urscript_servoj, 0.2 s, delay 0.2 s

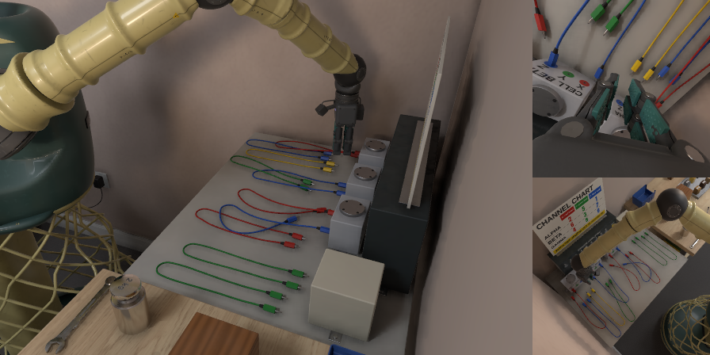R joints 124 9 23 78 -30 -52 45, 892 -129 106, 2 0 -100, 34 94 1, 20. Torso joints 637. Base. Camera 401 -1113 709, 21 81 -55, 97 -26 0
servoj([2.1718, 0.1514, 0.3964, 1.3627, -0.5237, -0.9162, 0.7908])
rq_move(210)
set_torso([0.637])
set_base([0.000, 0.000, 0.0000])

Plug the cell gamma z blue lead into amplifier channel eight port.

servoj([2.2789, 0.2994, 0.3823, 1.5977, -0.6535, -0.8590, 0.5672])
set_base([0.000, 0.000, -0.0001])
